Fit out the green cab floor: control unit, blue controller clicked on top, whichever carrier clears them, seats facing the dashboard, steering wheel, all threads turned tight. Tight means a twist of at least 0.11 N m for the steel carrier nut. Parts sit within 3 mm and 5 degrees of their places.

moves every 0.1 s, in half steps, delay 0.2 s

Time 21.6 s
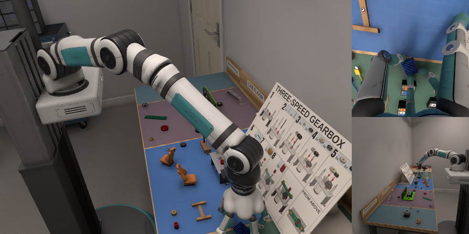C531 R527672383500600500581500441043t500471647i609465633m517524647r483524647l389464631e459560441

Rt500501500m497495500r501498500
Rt500503499m499499499
Rt500506497i502499498m498497498r503496498l500500499
Ri500499500l502501502
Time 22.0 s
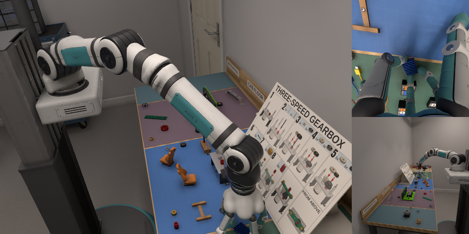C531 R527672383500600500581500441038t500474648i609465633m515521647r484522647l389464631e459560441

Ri498500501m497497499r503496498l503501503
Ri498500501r503495498l502501502
Ri498501502m497497499l502500501
Ri495502504l502500501
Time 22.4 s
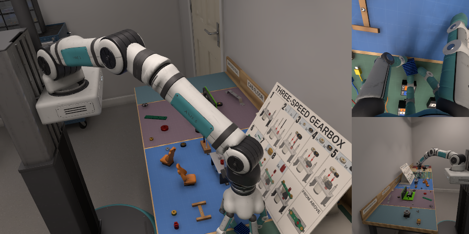C531 R527672383500600500581500441036t500475647i607465634m515521647r484522647l393465634e459560441

hold
R496492501i498501502l504501503
R490472502500498500500i499500501l505502504
R482450503500492500500
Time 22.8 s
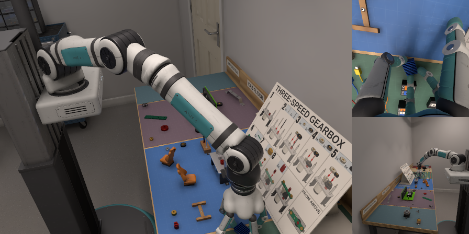C531 R527671383500600500581500441036t500475647i603467638m515521647r484522647l395465636e458560441

R460438520500482500500i501499499
R440438538500474500500
R431440559500466500500
R433446586501458502500
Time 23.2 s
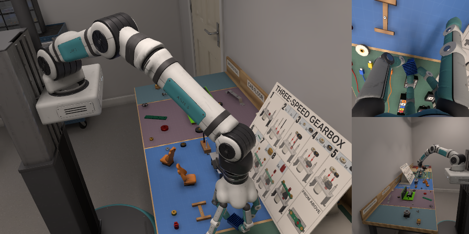C531 R519660387500600499587500451036t500475647i603466637m515521647r484522647l399467639e454543444

R440454609501452502500
R447460622501448502500
R453466628501444502500
R460470629503440501500
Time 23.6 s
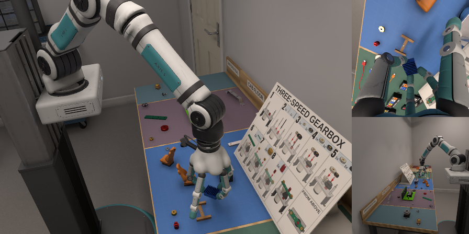C531 R506649412500600499599500489036t500475647i603466637m515521647r484522647l400467639e445521456

R463474630503438501500
R467478631501436502500
R472482633501436502500
R475484634503434501500
